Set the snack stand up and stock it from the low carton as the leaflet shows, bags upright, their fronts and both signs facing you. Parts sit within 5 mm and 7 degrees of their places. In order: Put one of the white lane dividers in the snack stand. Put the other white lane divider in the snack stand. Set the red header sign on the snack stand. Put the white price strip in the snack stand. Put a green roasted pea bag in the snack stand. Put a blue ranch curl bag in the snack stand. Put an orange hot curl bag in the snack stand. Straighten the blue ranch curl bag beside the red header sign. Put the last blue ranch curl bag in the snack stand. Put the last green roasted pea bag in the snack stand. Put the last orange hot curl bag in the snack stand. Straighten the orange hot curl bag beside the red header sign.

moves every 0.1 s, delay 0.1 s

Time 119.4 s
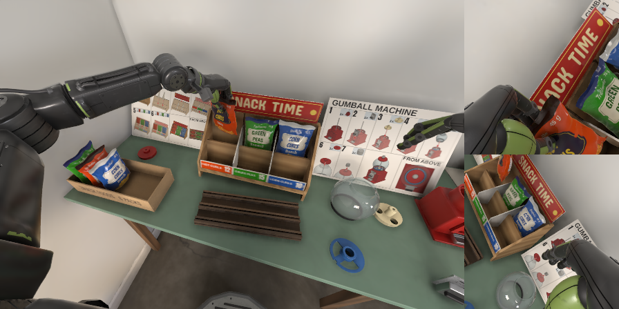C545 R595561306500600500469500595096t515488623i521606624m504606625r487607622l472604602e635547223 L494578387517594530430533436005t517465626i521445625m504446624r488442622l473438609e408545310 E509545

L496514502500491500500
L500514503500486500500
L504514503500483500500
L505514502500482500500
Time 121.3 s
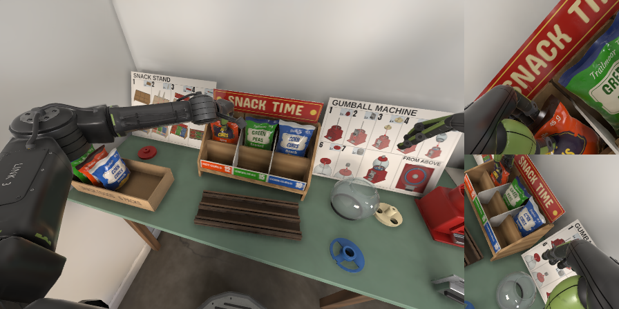C545 R595561306500600500469500595096t515488623i521606624m504606625r487607622l472604602e635547224 L496598388501594535462532413013t517468625i521440625m504440625r488438622l473435609e416553315 E509545

Lt498506499i500493500m500494500l500497500
Lt500501500i500501500m500501500l500499500
Lt501498501m500504501
hold
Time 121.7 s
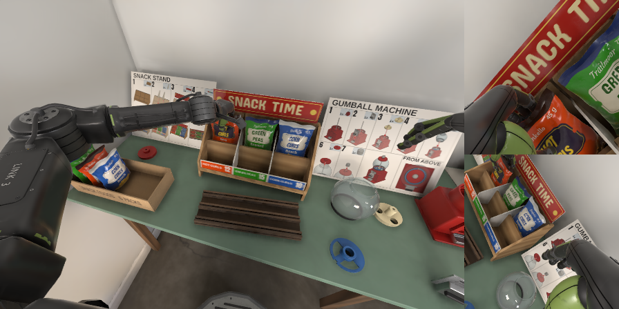C545 R595561306500600500469500595096t515488623i521606624m504606625r487607622l472604602e635547224 L495598388501594535462532413032t514476623i521429625m504429625r488432622l473430609e416553315 E509545

Lm500502500
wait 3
L499499498
L498499497
L498498497
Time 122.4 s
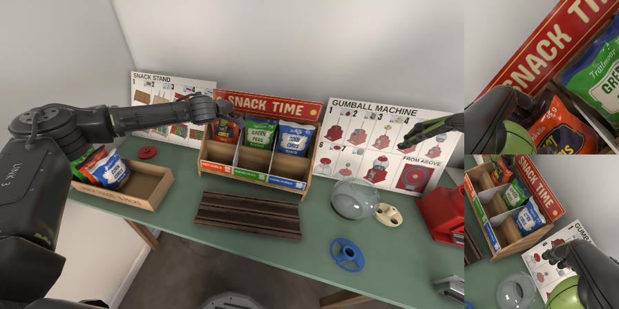C545 R595561306500600500469500595096t515488623i521606624m504606625r487607622l472604602e635547224 L495598387501594535462532413026t515474624i521432625m504433625r488432622l473430609e416553315 E509545

L498496497
L499493497
L499488495
L499481492
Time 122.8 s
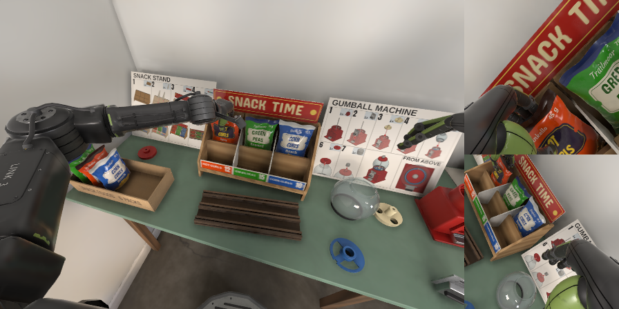C545 R595561306500600500469500595096t515488623i521606624m504606625r487607622l472604602e635547224 L495596387501594535462532413026t515474624i521432625m504433625r488432622l473430609e415552315 E509545

L501475490
L506471488
L515473488500499499500e509486503
L525478489500499498500e520487507
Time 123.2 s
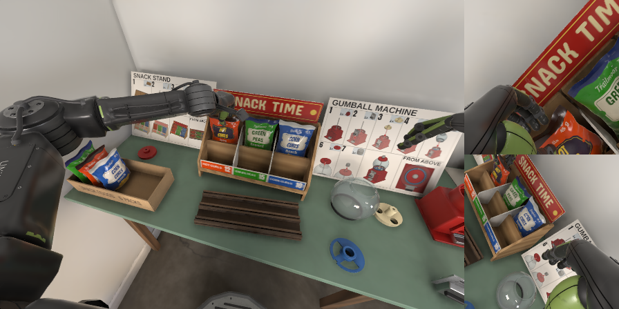C545 R595561306500600500469500595096t515488623i521606624m504606625r487607622l472604602e635547224 L497586382501594535463533413026t515474624i521432625m504433625r488432622l473430609e416547315 E509545

L535484491500499498500e530490510
L544490492500498497500e537494511
L550492493500498497500
L553494494500498497500
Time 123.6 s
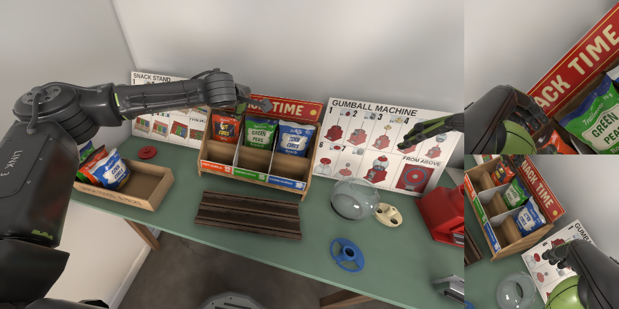C545 R595561306500600500469500595096t515488623i521606624m504606625r487607622l472604602e635547224 L511580379503594535465534412026t515474624i521432625m504433625r488432622l473430609e426544318 E509545

L553495494501498497500
L552495493501498497500e550499502
L550496493501498496500e550499499
L546499494501498496500e546501496
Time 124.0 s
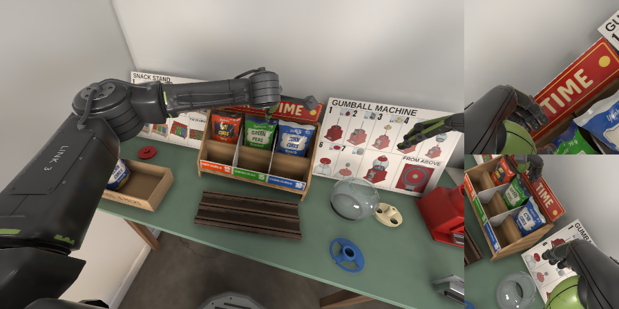C545 R595561306500600500469500595096t515488623i521606624m504606625r487607622l472604602e635547224 L534578377506593535469535411026t515474624i521432625m504433625r488432622l473430609e447544321 E509545

L538504495500499497500
L529507496500499497500
L518508497
L508508498501499499500
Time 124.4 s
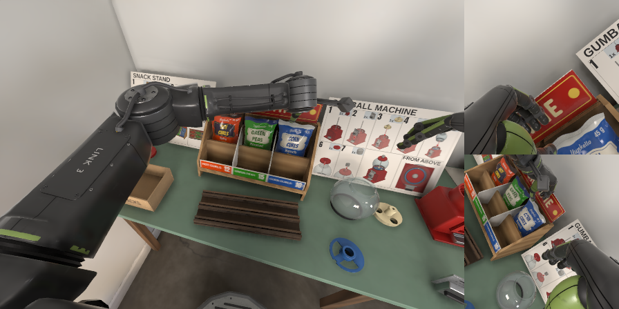C545 R594561306500600500469500595096t515488623i521606624m504606625r487607622l472604602e634547224 L552580375509593535473536411026t515474624i521432625m504433625r488432622l473430609e464545319 E509545

L502505499501499499500
L500502498
hold
hold
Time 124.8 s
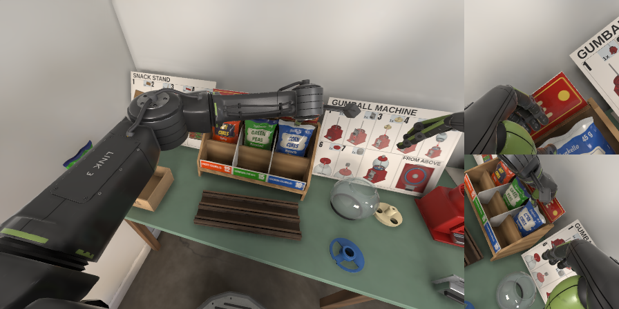C545 R594561306500600500469500595096t515488623i521606624m504606625r487607622l472604602e635547224 L555583375510593536475537411026t515474624i521432625m504433625r488432622l473430609e467547319 E509545

hold
L499500500
L500502500
L501503499
L501503499
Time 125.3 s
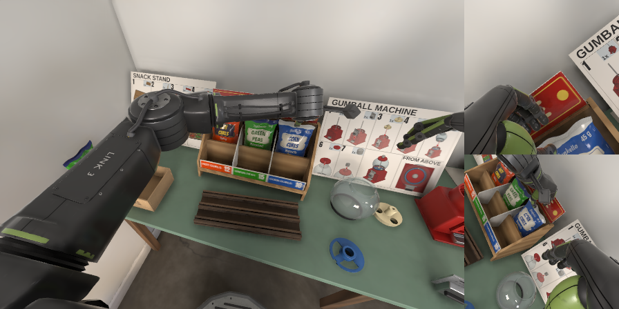C545 R594561306500600500469500595096t515488623i521606624m504606625r487607622l472604602e635547224 L555583375510593536475537411026t515474624i521432625m504433625r488432622l473430609e467547319 E509545

L501504499
L501504499
L501504498
L500504498
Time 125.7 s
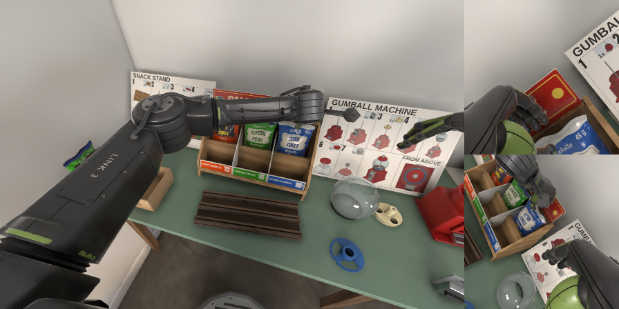C545 R594561306500600500469500595096t515488623i521606624m504606625r487607622l472604602e635547224 L556585375510593536475537411026t515474624i521432625m504433625r488432622l473430609e468549318 E509545

L500504498
L500504499
L499505499
L499505498
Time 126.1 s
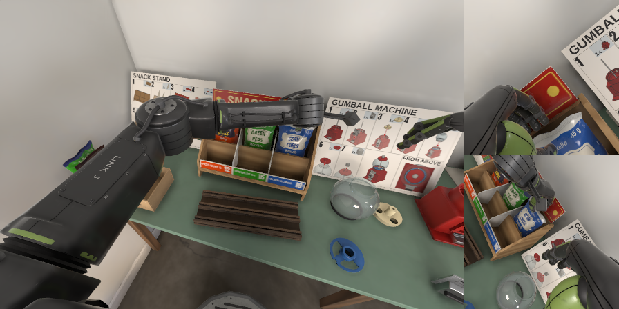C545 R594561306500600500469500595096t515488623i521606624m504606625r487607622l472604602e635547224 L557588375510593536475537411026t515474624i521432625m504433625r488432622l473430609e469550318 E509545

L499504498
L498504498
L498504498
L498504498
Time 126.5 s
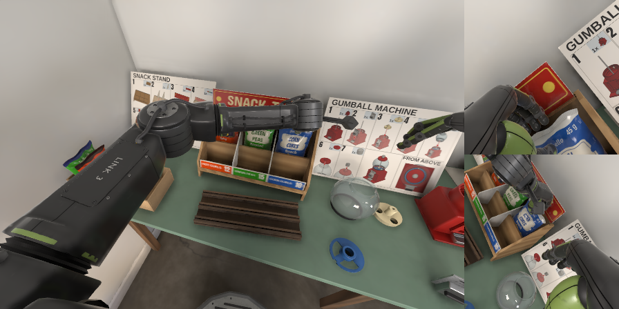C545 R594561306500600500469500595096t515488623i521606624m504606625r487607622l472604602e635547224 L557591375510593536474537411026t515474624i521432625m504433625r488432622l473430609e469552318 E509545

L499505498
L499505498
L498504498
L498503498r500501500
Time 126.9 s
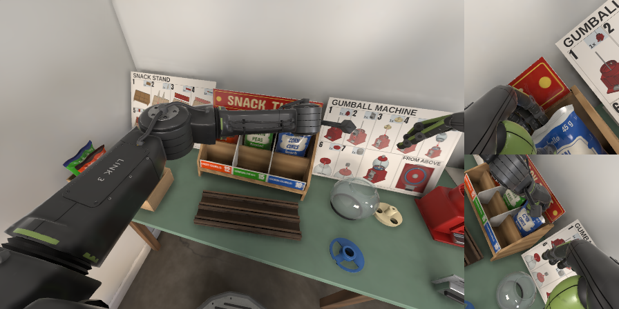C545 R594561306500600500469500595096t515488623i521606624m504606625r487607622l472604602e635547224 L557593374510593536475537411026t515474624i521432625m504433625r488432622l473430609e469553318 E509545

hold
hold
hold
Lt500496500i500506500r500505500l500505500
Lt502479497i501513497r500511499l499509500
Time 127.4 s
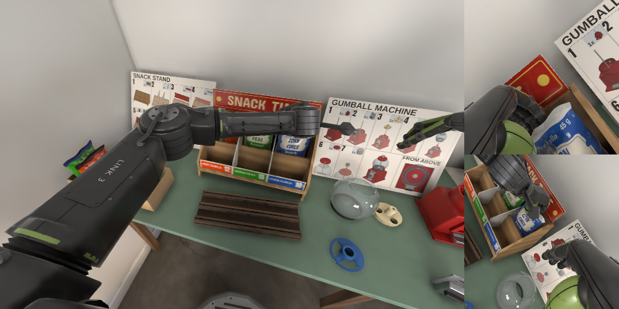C545 R594561306500600500469500595096t515488623i521606624m504606625r487607622l472604602e635547224 L557593374510593536475538411025t515474624i521433625m504433625r488433622l473431609e469553319 E509545

Li500513496m500510499l499509500
Lt502482497i500514496m500511498r500511497l500509500
Li499512496r501510497
hold
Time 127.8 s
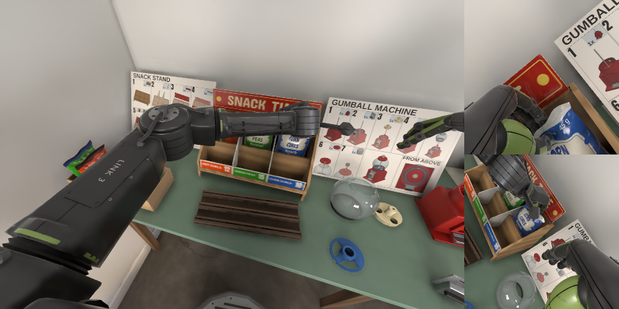C545 R594561306500600500469500595096t515488623i521606624m504606625r487607622l472604602e635547224 L557594374510593536475537411002t517460624i522444623m504441624r487444620l472441609e469554318 E509545

Li499512495
hold
hold
hold
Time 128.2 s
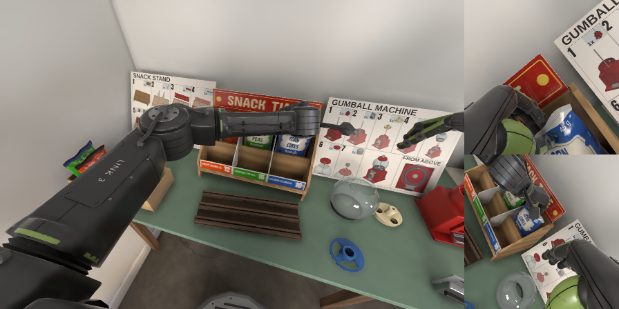C545 R594561306500600500469500595096t515488623i521606624m504606625r487607622l472604602e635547224 L557594374510593536475537411001t517462625i522448622m504443623r488449619l472443609e469554318 E509545

hold
hold
L499497499
L499495499
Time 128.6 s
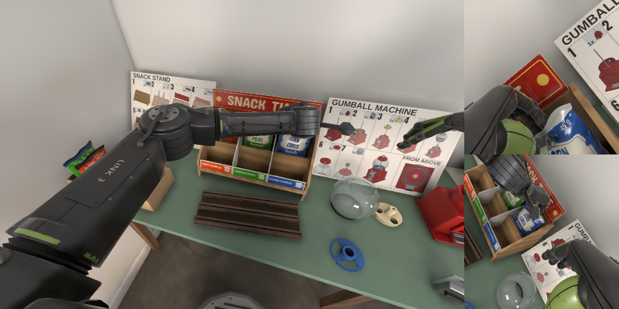C545 R594561306500600500469500595096t515488623i521606624m504606625r487607622l472604602e635547224 L557594374510593536475537411001t517463625i522449622m504443623r488449619l472443609e469554318 E509545

L499492500
L500491500
L501491500
L501493499
